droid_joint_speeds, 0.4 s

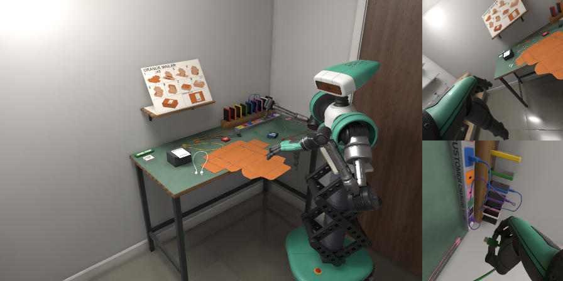R joints -6 46 33 105 -23 -96 -6, 259 -716 1011, -70 -58 -41, 64 -77 1, 4, tips 18 34 106, 18 61 107, 6 45 64, -10 43 57, -22 42 51. L joints 7 48 45 132 85 -96 -6, 370 341 1129, 24 -13 -96, -84 46 -27, 96, tips 15 12 123, 21 -106 124, 4 -106 125, -13 -107 122, -28 -104 102. Torso joints 272. Base. Camera 586 1488 1763, 7 -91 -42, -100 -6 -4

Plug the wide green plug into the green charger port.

[0.13, 0.06, -0.11, -0.28, 0.01, 0.15, 0.08, 1.00, 0.000, 0.000, 0.000, 0.000, 0.000, 0.000, 0.000, 0.000, 0.000, 0.000, 0.000, 0.000, 0.000, 0.000, 0.000, 0.01, 0.01, -0.01, 0.01, 0.00, 0.01, 0.01, 0.00, 0.000, 0.000, 0.000, 0.000, 0.000, 0.000, 0.000, 0.000, 0.000, 0.000, 0.000, 0.000, 0.000, 0.000, 0.000, 0.000, 0.000, -0.001, 0.000]
